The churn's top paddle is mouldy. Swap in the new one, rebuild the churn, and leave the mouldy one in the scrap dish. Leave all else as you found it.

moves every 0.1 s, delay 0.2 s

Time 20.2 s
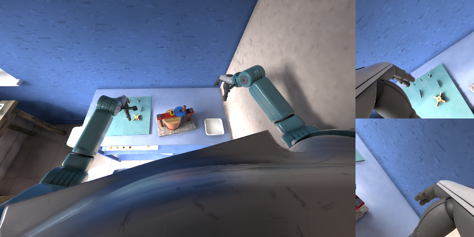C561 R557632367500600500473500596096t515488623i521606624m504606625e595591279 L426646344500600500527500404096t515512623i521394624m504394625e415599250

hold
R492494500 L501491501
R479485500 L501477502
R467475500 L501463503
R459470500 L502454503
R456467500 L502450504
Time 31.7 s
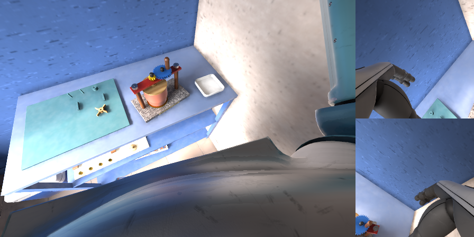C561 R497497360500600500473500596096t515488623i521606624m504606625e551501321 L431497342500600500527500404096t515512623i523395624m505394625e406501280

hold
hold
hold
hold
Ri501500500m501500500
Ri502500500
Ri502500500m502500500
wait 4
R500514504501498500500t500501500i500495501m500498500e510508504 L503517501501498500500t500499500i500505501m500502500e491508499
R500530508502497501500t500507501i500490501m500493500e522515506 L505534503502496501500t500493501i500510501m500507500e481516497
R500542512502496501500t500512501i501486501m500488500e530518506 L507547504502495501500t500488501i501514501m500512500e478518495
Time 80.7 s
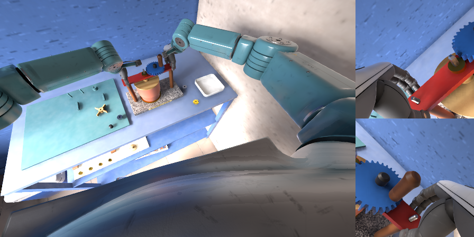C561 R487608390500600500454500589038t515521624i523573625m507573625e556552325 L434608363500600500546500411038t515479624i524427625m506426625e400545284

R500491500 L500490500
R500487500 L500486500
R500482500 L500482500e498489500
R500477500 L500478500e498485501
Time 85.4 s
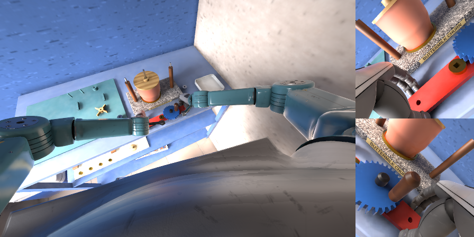C561 R506651351500600500455500589040t515519625i524574625m507574625e582573310 L453651325500600500546500411040t515481624i524427625m506427626e404570276

R500487500t500496500i500504500m500503500 L500485500500501500500t500503500i500496500m500495500
R500477503 L500475501500502500500t500504499i500495500
R500471505i500501500m500501500 L500467502500503500500t500503500i500498500m500498500e489481504
R499462509500499500500t500500499i500498500m500499500 L500457504500503500500t501500500i500501500m500501500e488474506
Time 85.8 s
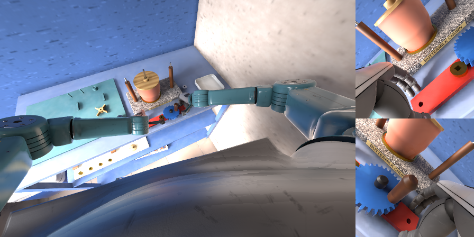C561 R506648351500600500454500589045t515517624i524577625m507577625e582572310 L453648325500600500545500411044t515483624i524424625m506424626e403568276

R498455512t500501500 L500449507499504500500e487470506
R498451514499499500500 L500446511499505500500t500498500e489468506
R498451514499499500500t500501500 L500447516500505500500m501501500e493468507
R498450515500498500500t500501500 L500449523500505500500
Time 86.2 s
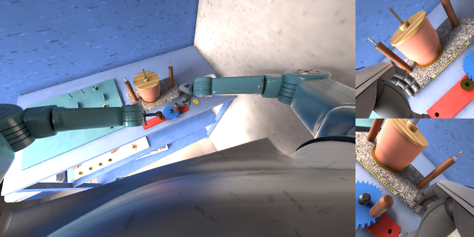C561 R506633355500600501454499589047t515516624i524577625m507577625e585564313 L453630326500600500541500409048t515485624i523423625m506422626e398559278

R498450515e501473509 L500453528500505500500
R498450516500499500500e499473509 L500458535500504500500
R498451516500499500500e497475508 L501463541500504500500
R498455515 L501470547500505500500
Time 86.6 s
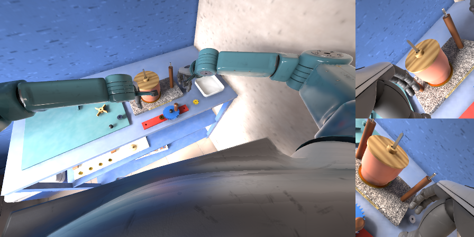C561 R505611361500600500452500588046t515517624i524577625m507577625e586553317 L453608336500600500534500406046t515484624i523423625m507423626e395545281

R498460512500499500500 L501476551500505500500
R499476507 L501482553500505500500
L501489552501505500500
L500508543501504500500e529504512
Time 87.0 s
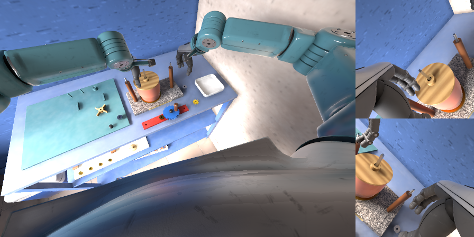C561 R504592367500600500450500587045t515517624i524577625m507577625e585544320 L453595355500600499527499404046t515484624i523423625m507423626e402538286

L500527532501503500500
L500535517
L499534505
L499522500
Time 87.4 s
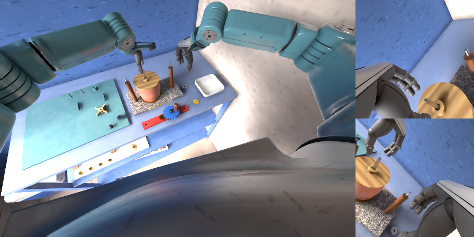C561 R504590368500600500450500587045t515517624i524577625m507577625e585543320 L453597373501600499521499402046t515484624i523423625m507423626e414540291

hold
hold
R500500500
L500502500t500498500i500502500m500502500
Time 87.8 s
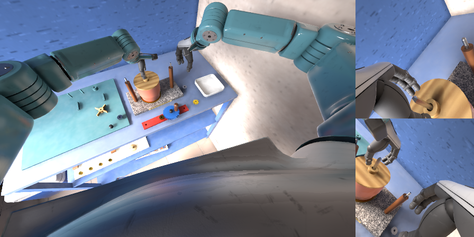C561 R504590368500600500450500587045t515517624i524577625m507577625e585543320 L453606375500600500521500402046t515484624i523423625m507423626e417545291

L503509497t500495500m500503499
L506516495500501501500t500498500m500502500
L505518496t500496500i500505500m500505500
L502515498500500500500t500496500
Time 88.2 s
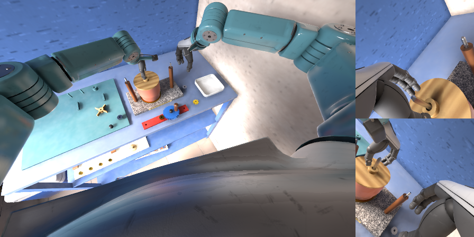C561 R504590368500600500450500587045t515517624i524577625m507577625e585543320 L454607374501600500521500402042t515482624i523424625m507425625e417546291

L500508500t500496500i500505500m500505500
Lt500496500i500505500m500505500
Lt500496500i500505500m500505500
L500500500t500496500i500505500m500505500
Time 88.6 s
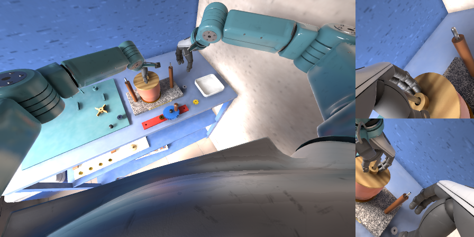C561 R504590368500600500450500587045t515517624i524577625m507577625e585543320 L455613373500600500520500402033t515478624i523429625m507430625e418549291

Lt500496500i500502500m500500499
Lt500497499m500502499
Lt501489498i499505499m500506498
Lt501483495i499509497m499510497
Lt501482495i499510497
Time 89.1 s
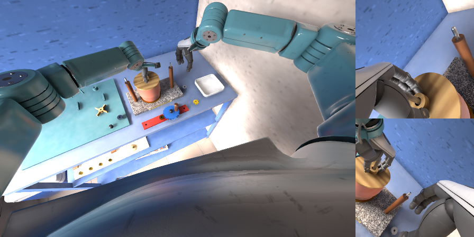C561 R504590368500600500450500587045t515517624i524577625m507577625e585543320 L455613373500600500520500402026t515474624i524433626m507433625e418549291

L500499500t502481494i499511497m499510496
L500493500500499500500
L500484500m500509497e497488502
L500474500
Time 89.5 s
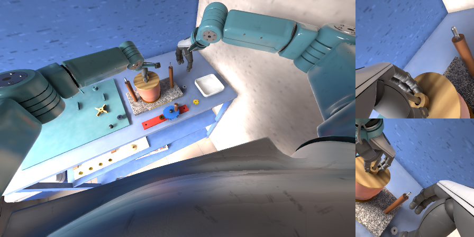C561 R504590368500600500450500587045t515517624i524577625m507577625e585543320 L455613373500600500521500402023t515472624i524434625m506435625e418549291

L500465500
L500455500
L498448499
L492447495e487471498
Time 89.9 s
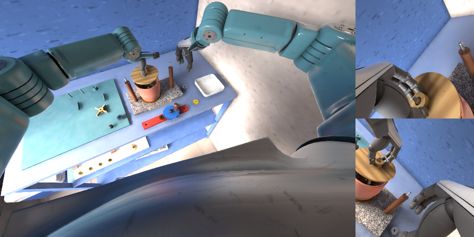C561 R504590368500600500450500587045t515517624i524577625m507577625e585543320 L455601373500600500521500402023t515472624i524434625m506435625e416543291

R498500500499500501500t500502500i500497500m500497500 L483454489500498500500e479473493
R485499502498500502500t500503500i500498500m500498500 L469474481500497500500e467484486
R471499504498500504500t500509499i500496499m500496499 L458496475499497500500e458497479
R459500505497501506500t499500500i500499500m500499500 L453512473499497500500e456505475
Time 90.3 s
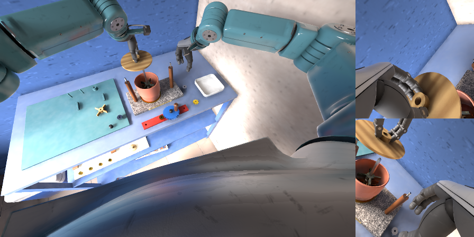C561 R503590368499600499450500587043t515517624i524576625m507576625e585543320 L450580370500600501523501403023t515472624i524434625m506435625e410532290

R453500506496501507500t500506499i500496499m500496499 L454520472499497500500e460509474
R451499507496501507500t500498500i500500501m500500501 L457524473500497500500e463511471
R451498507496501508500t500505500i500498500m500498500 L457525473500497500500e467511470
R451501506497501508500t500497501i500501501m500501501 L457526473499497500500e470511469
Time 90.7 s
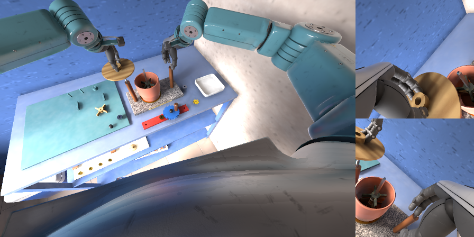C561 R485589370490599494451501587035t515523624i524572625m507572625e573544324 L431585358500600500527500404023t515472624i524434625m506435625e392532280

R452504506497501507500 L457527474499497500500e473511468
R454510506496501507500i500501500m500501500 L458526474e475511466
R460518506497501507500t500499500 L458526474500497500500e477508465
R477532503499500505500 L458527473500497500500e481508467
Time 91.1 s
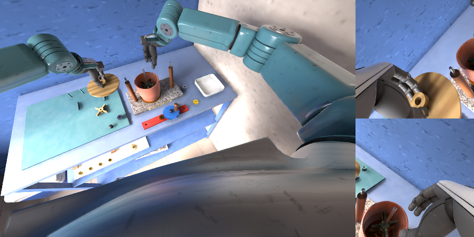C561 R464590373480597488452501588037t515521625i524573626m507573626e554546326 L412597347500600500531500405023t515472624i524434625m506435625e379538266

R493541501500500502500 L458526474500497500500e483507466
R501540501 L458525474499497500500e486506468
R501532500 L457526474499497500500e488505469
R501518500 L457526474500497500500e490504470
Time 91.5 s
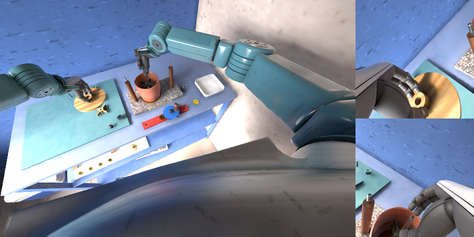C561 R455604374475596486452501588038t515521624i524573625m507573625e543553324 L394608336500600500535500406023t515472624i524434625m506435625e370541251

R500506500 L457526474500497500500
L458527474500497500500
L459529474500497500500
L461532476500497500500
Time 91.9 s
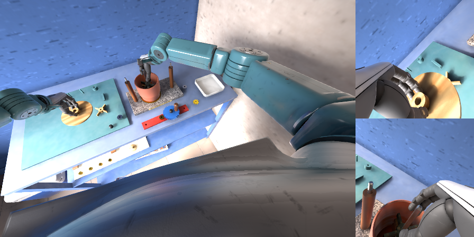C561 R455610374475596486452500588038t515521624i524573625m507573625e542557322 L375619325500600500539500408023t515472624i524434625m506435625e365543239

L464534478500497501500
L472535482500497501500
L481534488
L490528494t501482495i498512497
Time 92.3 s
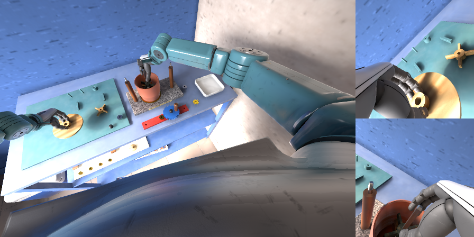C561 R455610374475596486452500588038t515521624i524573625m507573625e542557322 L359634315500600499543500410023t515472624i524434625m506435625e364546231

L497520498500499500500
L500510500
hold
hold
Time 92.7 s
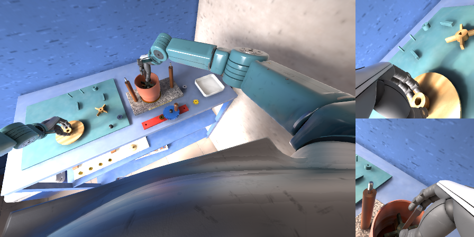C561 R455610374475596486452500588038t515521624i524573625m507573625e542557322 L356644312500600499545499411023t515473624i524435626m506435625e366551233

hold
R500515501500501500500 Lt501490498i499506499m500504499
R500529502t500503500i500497500m500497500 Lt500499500i500501500m500501500
R500531501t500505500i500495500m500495500 Lt500501500i500499500m500499500
R501524500t500505500i500495500m500495500 L500499500t500499500i500500499m500500499
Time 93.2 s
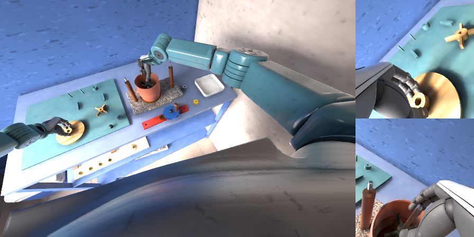C561 R455613374475596486453500588038t515521624i524573625m507573625e542558322 L356645312500600500545500411023t515473624i524435626m506435625e366552233

R500513500t500505500i500495500m500495500 L500493500t500499500i500499500m500500499e498493500
Rt500504500i500495500m500495500 L501486502t500500499i500499500m500499500
R500500500t500500499i500499500m500499500 L507483509501500498500t500506499i500492500m500492500
Rt500505499i500498499m499498499 L514485518503501495500
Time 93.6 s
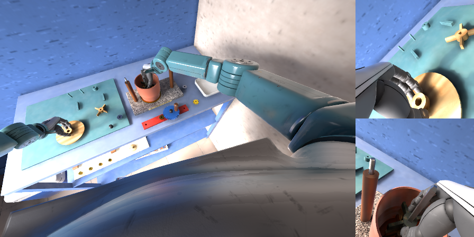C561 R455623374475596486453500588027t515525625i524568625m507568625e539563319 L356643312500600500545500411026t514475625i524433626m506434625e366551233

Rt501511497i499496499m499496498 L522489529504501493500t501504500i499495499m500495500
Rt501514497i499495499m500494498 L527492537504500493500i499499500
Ri499494499 L531495540504500492500
R500499500i500493498m500494498 L531498541504500492500
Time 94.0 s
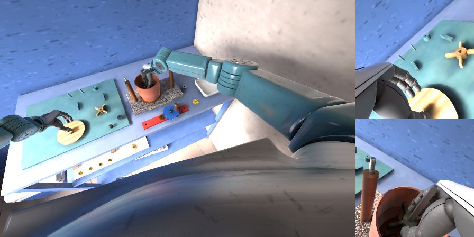C561 R455623374475596487453500588025t515526624i524566625m506566625e539563320 L361637320506600503544500410039t514480624i524426625m506427625e366549236

R500495500m499493498 L531501541504500492500i500501500e515508534
R500490501 L530504539504500492500
R500484501 L523508532504500493500
R500480500 L516511522503500495500
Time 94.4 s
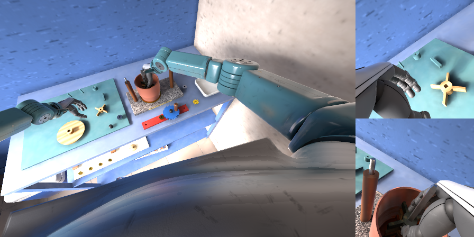C561 R455622374475596486453500588023t516528624i524566625m507566625e539562320 L375636337518598509544500410038t515480624i523426626m506427625e371552249

R500473499e507485506 L508508512
R500468499e507482507 L503503504
R500466500
R500466500
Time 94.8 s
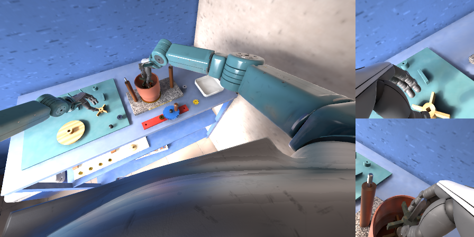C561 R455614374475596487453500588023t515527624i524565625m507566625e541558322 L383640348525596512544500410038t515480624i523427626m506427625e377557257

R500465500
R501466500
R504468502 L500500500
R510472505
